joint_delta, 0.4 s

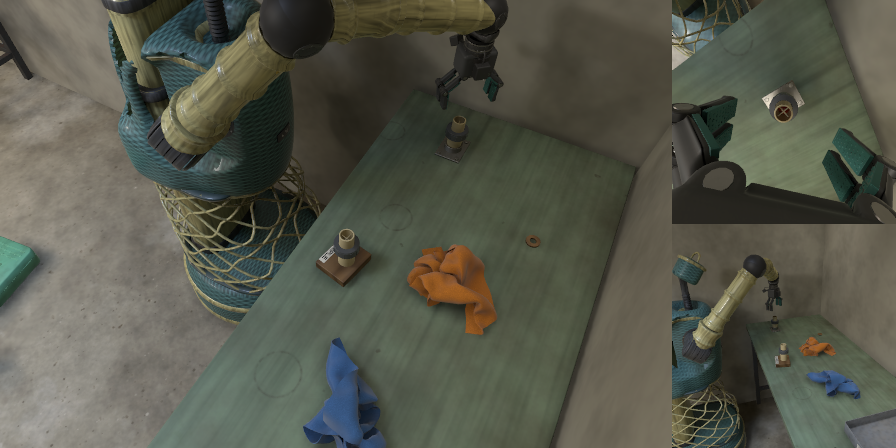R joints 141 2 58 95 144 68 115, 616 201 174, 0 1 -100, 75 66 0, 112. Torso joints 413. Base. Camera 810 -811 1003, -29 51 -81, 88 48 -1

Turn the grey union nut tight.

done
